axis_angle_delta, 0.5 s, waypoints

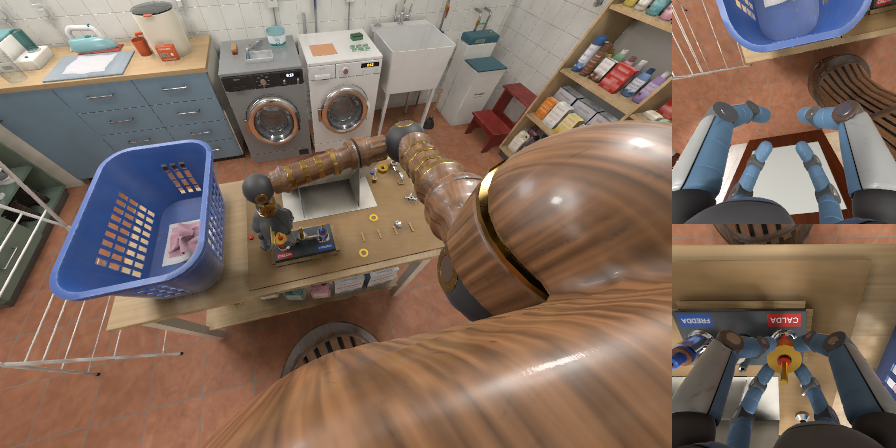R 536 -32 906, 0 0 -100, 87 50 0, 44, tips 0 -28 178, 30 1 179, 1 36 178, -34 0 178. L 385 480 1306, 0 0 -100, 34 -94 0, 60, tips 0 40 178, 40 0 178, 0 -40 179, -40 0 178. Base. Head -28 58. Camera 96 -29 1646, 46 -25 -85, -47 -88 0

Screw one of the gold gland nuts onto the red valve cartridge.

right position: 0.2 0.2 -0.1; rotation: 0.00 0.00 -1.00 57.8; gripper: 2.9; thumb: 0.1 0.8 -0.4; index: -1.4 0.2 -0.7; middle: -0.3 -1.8 -0.8; ring: 1.9 0.2 -0.9
left position: 0.0 0.0 0.0; gripper: 6.0; thumb: 0.0 0.0 0.0; index: 0.0 0.0 0.0; middle: 0.0 -0.1 0.0; ring: 0.0 0.0 0.0
base: 0.0 0.0 0.0
